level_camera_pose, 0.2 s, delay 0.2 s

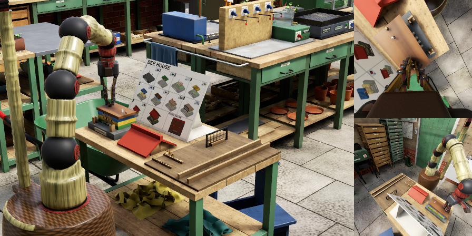R -310 824 2317, -1 100 0, -99 -1 -17, 12. Base. Camera 952, 0 37 93, 100 1 0
R422706829499600500401499483012 B500500500

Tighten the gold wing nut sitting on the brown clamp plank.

R422706829499600500401499489012
